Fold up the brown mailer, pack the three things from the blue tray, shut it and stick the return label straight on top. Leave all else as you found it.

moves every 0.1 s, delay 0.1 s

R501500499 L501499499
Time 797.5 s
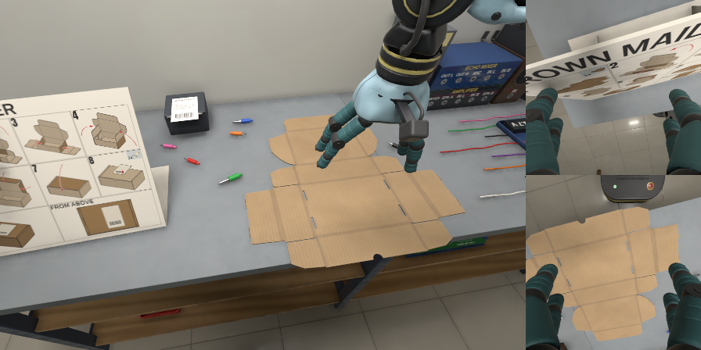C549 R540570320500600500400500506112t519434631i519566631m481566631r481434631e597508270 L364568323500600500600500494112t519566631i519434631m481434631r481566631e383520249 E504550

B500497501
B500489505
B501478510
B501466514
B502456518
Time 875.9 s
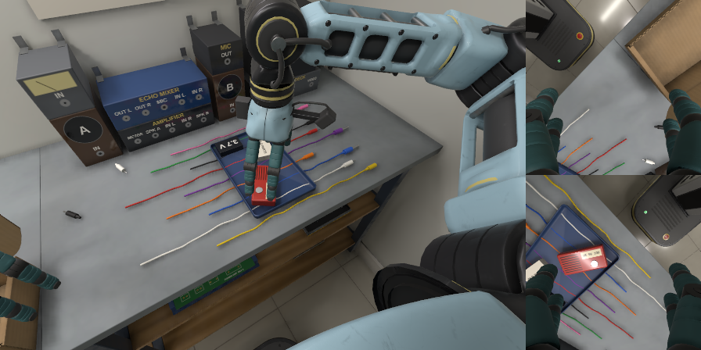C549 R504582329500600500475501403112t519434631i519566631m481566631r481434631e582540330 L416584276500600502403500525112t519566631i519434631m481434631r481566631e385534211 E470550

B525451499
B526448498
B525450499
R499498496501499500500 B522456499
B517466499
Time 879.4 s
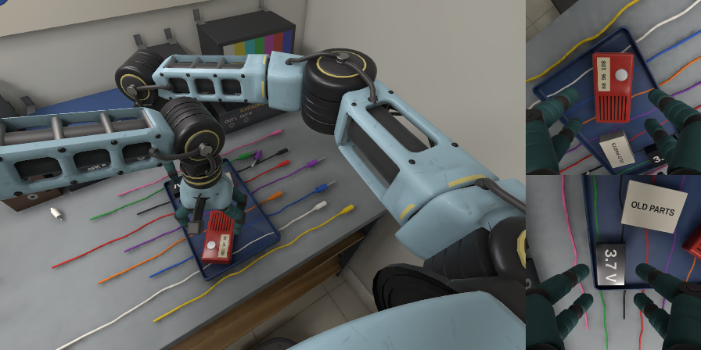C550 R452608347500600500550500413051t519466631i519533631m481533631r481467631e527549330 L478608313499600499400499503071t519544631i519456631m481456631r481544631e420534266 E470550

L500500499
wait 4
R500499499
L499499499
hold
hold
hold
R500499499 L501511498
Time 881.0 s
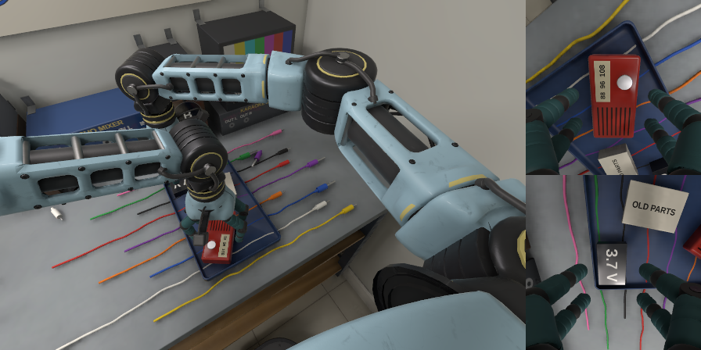C550 R452608348500600500549500413053t519465631i519535631m481535631r481466631e527549330 L478619312500600500400500503071t519544631i519456631m481456631r481544631e421540268 E470550

L500512498
hold
hold
Lt500493500i500505499m500505499r500494500
Lt500487500i500511499m500511499r500488500
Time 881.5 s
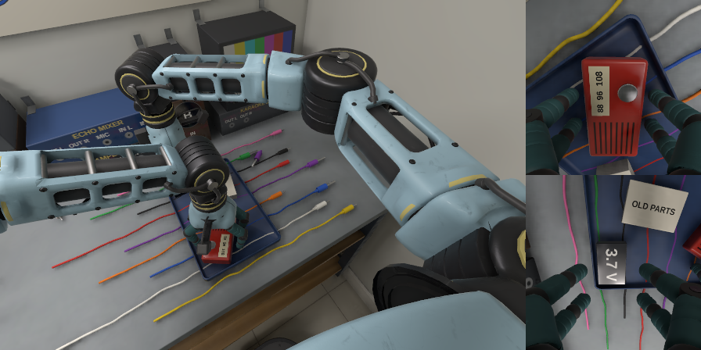C550 R452608348500600500549500413053t519465631i519535631m481535631r481466631e527549330 L478623312500600500400500503071t519544631i519456631m481456631r481544631e421541268 E470550

Li500511500m500511500r500488500
Lt500497500i500505500m500505500r500495500
L500500499t500489498i500518497m500517497r500483497
Lt500480495i500532491m500532491r500470491
Lt500475492i500538487m500538487r500463487
Lt500477494i500535489m500535489r500466489
Lt500480495i500532491m500532491r500469491
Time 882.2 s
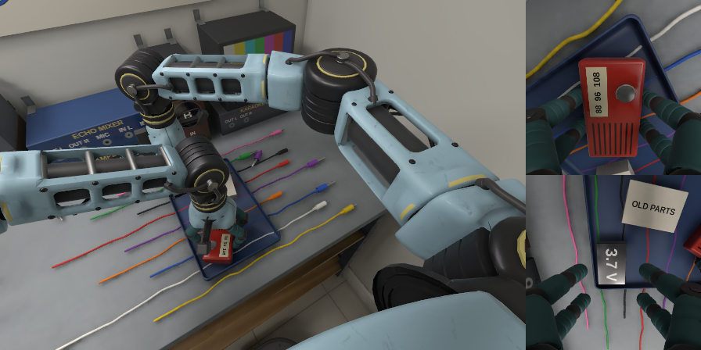C550 R452608348500600500549500413053t519465631i519535631m481535631r481466631e527549330 L478623312500600500400500503052t519533630i519465631m481465631r481533631e421541268 E470550

Lt500482496i500530492m500530492r500472492
L500500499t500483497i500529493m500528493r500473493
Lt500484497i500527494m500527494r500475494
L500499499m500526494
L500490499t500484497i500526494r500476494
L500477499
L499461498
L497449497
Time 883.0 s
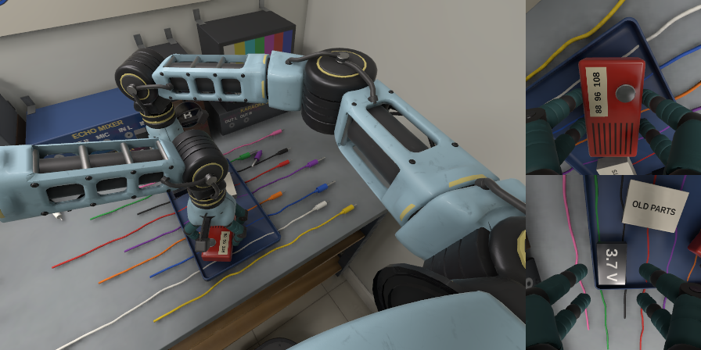C550 R452608347500600500549500413053t519465631i519535631m481535631r481466631e527549330 L478619312500600500400500503052t519533630i519465631m481465631r481534631e421540267 E470550

L490448493500498500500
L481453489500497500500
L469463482500494500500
L459472477499493500500
L452478473499491500500e462485464
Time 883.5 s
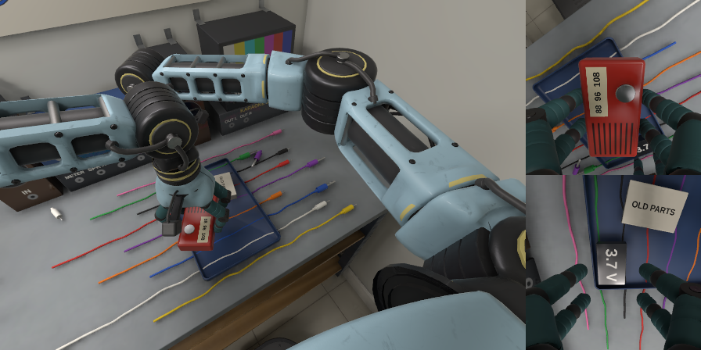C550 R452608348499600500549500413053t519465631i519535631m481535631r481466631e526549330 L468598307500600501400500497052t519533630i519465631m481465631r481534631e410528258 E470550

L448482471499490500500
L447483470499490500500
L446484470499490500500
L446485470499490501500
L446485470499490501500
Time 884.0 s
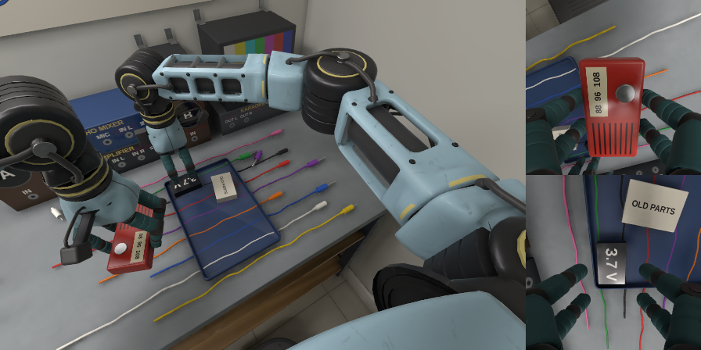C550 R452608348500600500549500413053t519465631i519535631m481535631r481466631e527549330 L447591296501600501401501484052t519533630i519465631m481465631r481534631e396525242 E470550

L446484470499490501500
L446484470499490501500
L446484470499490501500
L450486471499491500500
L466490480499493500500
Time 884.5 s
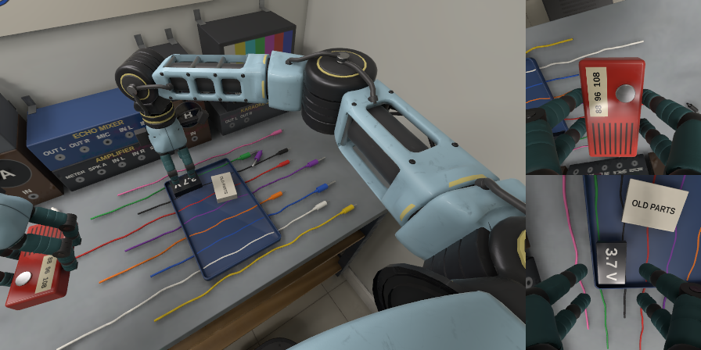C550 R452608348500600500549500413053t519465631i519535631m481535631r481466631e527549330 L423584283501600501405501469052t519533630i519465631m481465631r481534631e385528218 E470550

L484495490
L496498497
hold
hold
R501517501 L501499499500500501500
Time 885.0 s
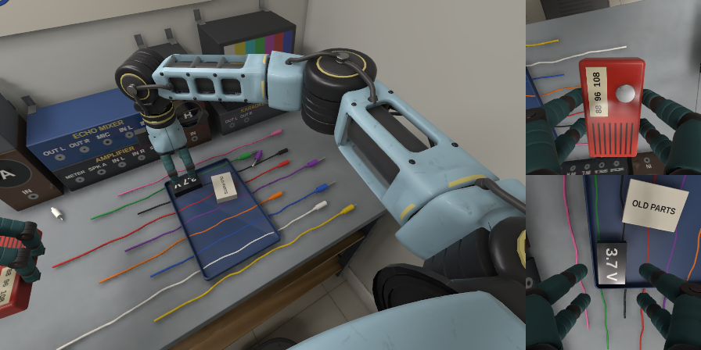C550 R452608348500600500549500413053t519465631i519535631m481535631r481466631e527549330 L416583279501600500406501465052t519533630i519465631m481465631r481534631e383531209 E470550

R501533502
R501538502500500499500
R502531500
R504518496
R506508492
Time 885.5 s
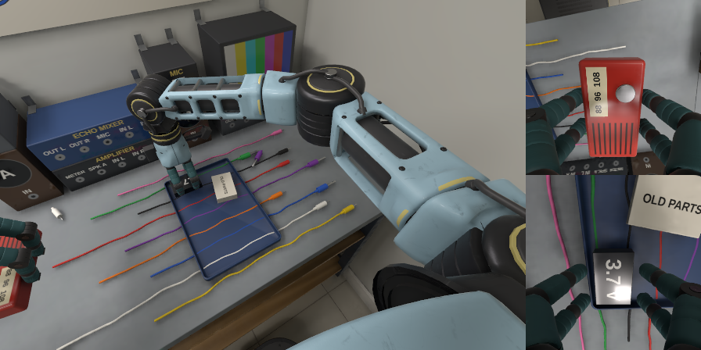C550 R452621348501600500549499413053t519465631i519535631m481535631r481466631e526555329 L416583279500600500406500465052t519533630i519465631m481465631r481534631e383531210 E470550

R507503490
R506502491
R505504493
R504505495500500500500i500494500m500494500r500506500
Rt500505499i500493499m500493499r500507499
